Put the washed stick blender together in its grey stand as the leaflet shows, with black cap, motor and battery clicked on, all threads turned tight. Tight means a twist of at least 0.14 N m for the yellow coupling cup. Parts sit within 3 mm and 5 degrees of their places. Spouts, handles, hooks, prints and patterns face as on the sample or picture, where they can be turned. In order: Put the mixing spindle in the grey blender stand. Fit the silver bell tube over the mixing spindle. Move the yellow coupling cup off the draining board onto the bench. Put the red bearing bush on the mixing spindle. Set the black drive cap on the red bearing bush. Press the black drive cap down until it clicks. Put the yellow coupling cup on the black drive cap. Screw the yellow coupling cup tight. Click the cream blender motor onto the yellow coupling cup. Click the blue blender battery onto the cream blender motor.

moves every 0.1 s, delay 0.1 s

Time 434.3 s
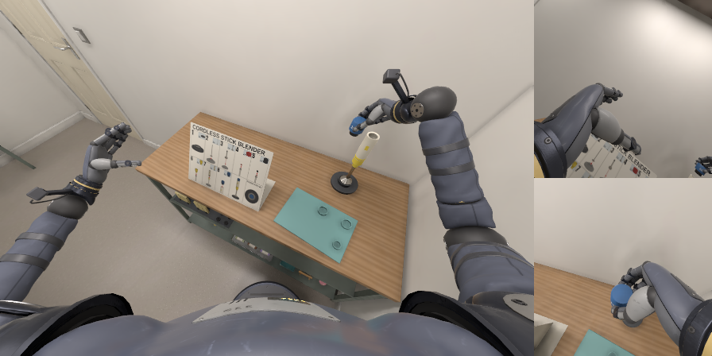C555 R576596376454586523545501589039t515517624i521570626m504572625r488565621l472590609e608601277 L402594345590494544542543420096t515512623i521394624m504394625r487393622l472396602e376598228

R538476517500487500500
R535488513500489500500
R530501509501491500500
R524516506501492499500
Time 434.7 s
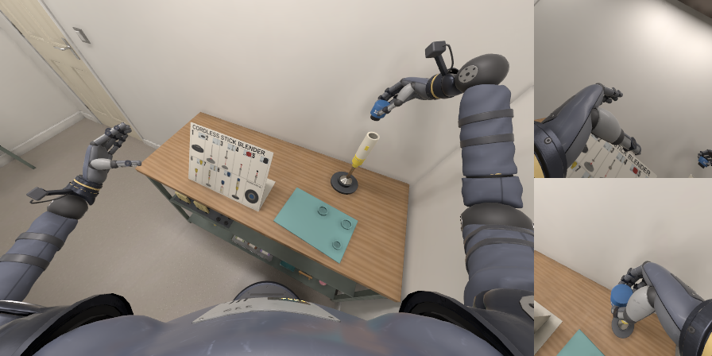C555 R592589383450586513528502596039t515517624i521570626m504572625r488565621l472590609e612590284 L402594345590494544542543420096t515512623i521394624m504394625r487393622l472396602e376598228

R519527504500494499500
R512534502500496500500
R506535501500497500500
R503527500
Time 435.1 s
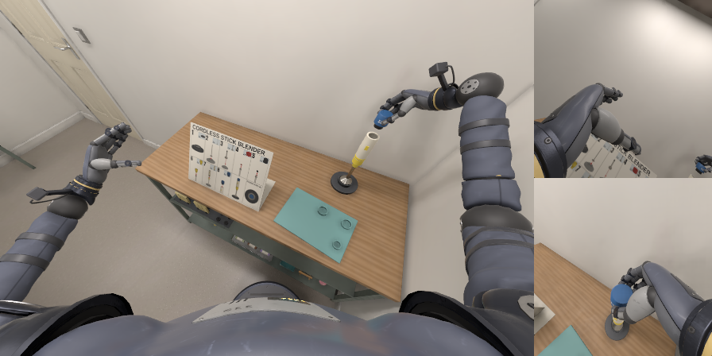C555 R599601384450586509519501598039t515517624i521570626m504572625r488565621l472590609e612590283 L402594345590494544542543420096t515512623i521394624m504394625r487393622l472396602e376598228

R500516499
R499507499
hold
hold
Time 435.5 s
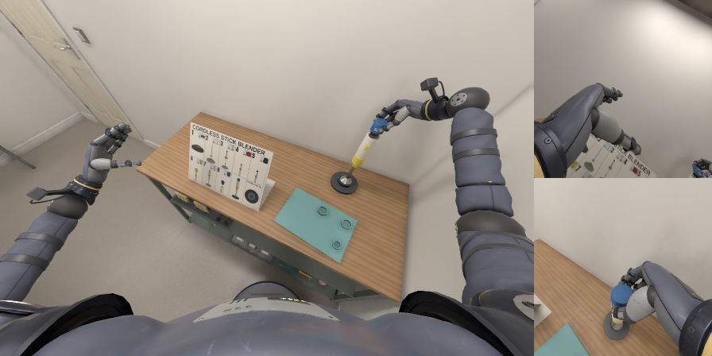C555 R599607384450586509519501598039t515517624i521570626m504572625r488565621l472590609e611593281 L402594345590494544542543420096t515512623i521394624m504394625r487393622l472396602e376598228

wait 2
R501501499500500501500
R501502499501500502500
R501504500501500503500
R501505500501500503500
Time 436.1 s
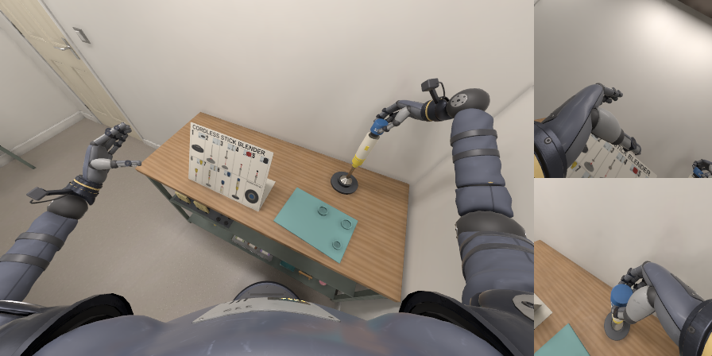C555 R599608384449585509519501598039t515517624i521570626m504572625r488565621l472590609e611594281 L402594345590494544542543420096t515512623i521394624m504394625r487393622l472396602e376598228

R500507500
R500509499
R500509499
R500508499
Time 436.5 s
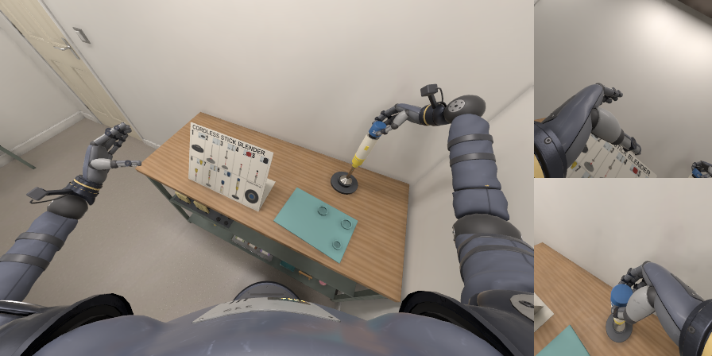C555 R599611384446584510519500598039t515517624i521570626m504572625r488565621l472590609e610595280 L402594345590494544542543420096t515512623i521394624m504394625r487393622l472396602e376598228

R500505500
R500501500
Ri499490498m500494498
hold
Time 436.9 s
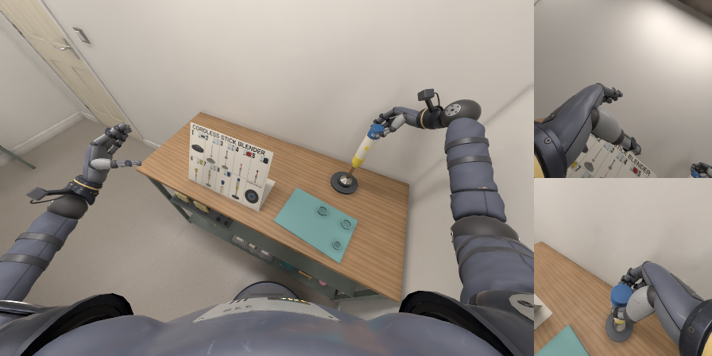C555 R599614384446584510519500598039t515517624i521570626m504572625r488565621l472590609e610596280 L402594345590494544542543420096t515512623i521394624m504394625r487393622l472396602e376598228

hold
Rt503529493i499483495m501491497l500499500
Rt505545483i499474491m501486495l500498501
Rt506551478i499471489m501484494l500497501
Rt506551477i499469488m500482493r500493498l500497501
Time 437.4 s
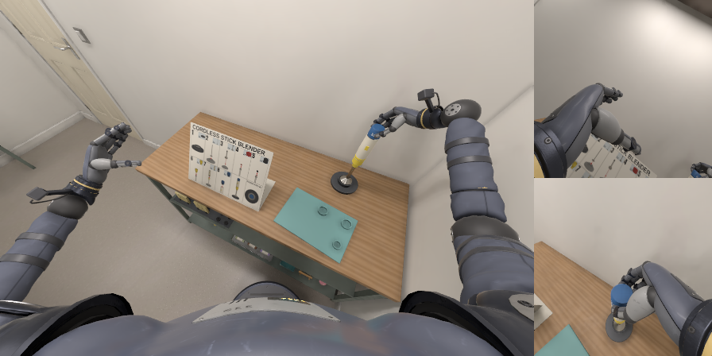C555 R599614384446584510519500598038t515518624i521570626m504572625r488565621l472589609e610596280 L402594345590494544542543420096t515512623i521394624m504394625r487393622l472396602e376598228

Ri499468488l500499500
hold
Rr501494498
Rl500499500
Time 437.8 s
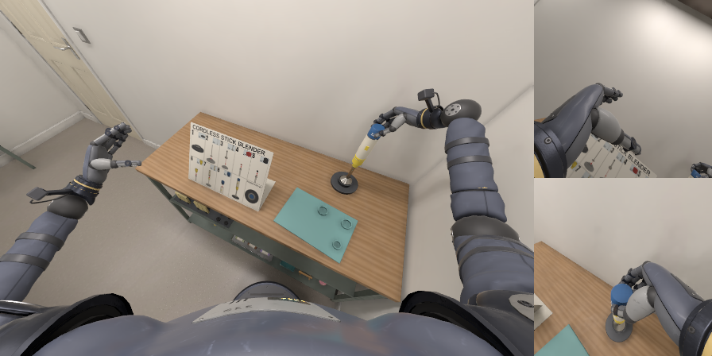C555 R600614384447584510519500598037t516519624i521570626m503572625r487564621l472587610e610596280 L402594345590494544542543420096t515512623i521394624m504394625r487393622l472396602e376598228

hold
R500504500500499500500
R500508500500497500500
R499515500499495500500t503551476l500499500
R499522500499494500500
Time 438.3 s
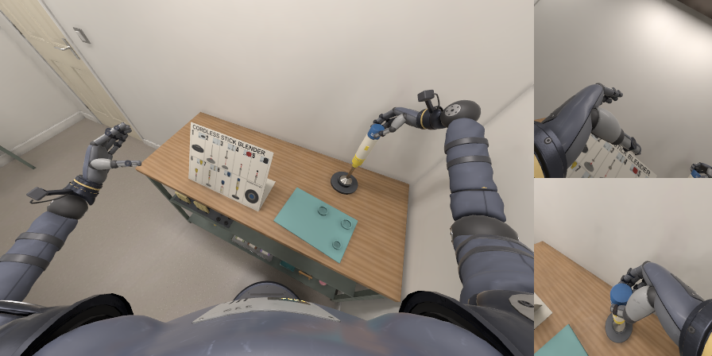C555 R600614385446584510517499599037t518519624i522570626m503571624r488563621l472586610e610596281 L402594345590494544542543420096t515512623i521394624m504394625r487393622l472396602e376598229

R499526500498494500500
R499528500497495500500t502552476i498469488m501485496l500499500
R499528500
hold
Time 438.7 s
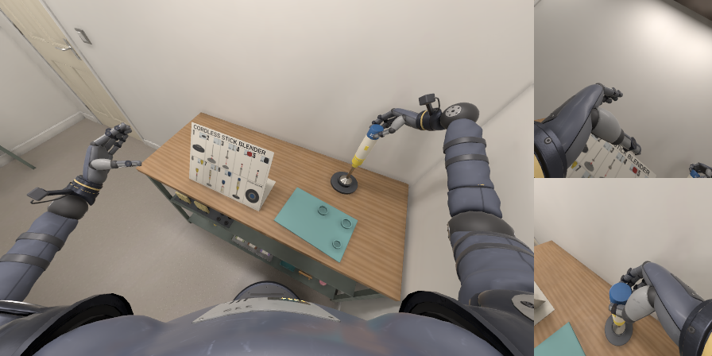C554 R601615386445583508510496599036t522519624i523570626m504570623r488562620l472584610e610596284 L402594346590494544542543420096t515512623i521394624m504394625r487393622l472396602e377598230

hold
hold
hold
R498523500495500499500
R498519500495502499500
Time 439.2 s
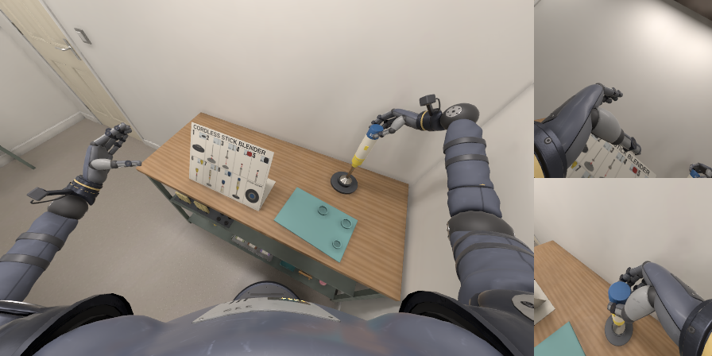C554 R601616386445583508509496600036t524519624i525570626m505570624r488560620l472584610e609596284 L402594346590494544542543420096t515512623i521394624m504394625r487393622l472396602e377598230

R498512500496504499500
R498505499497506499500t498540485i495476492m500489497
R498502500497505500500t500515497i498492498m500496499r500499500
R499500500498503500500t503499500i501501500m500500499r501500500l500501500
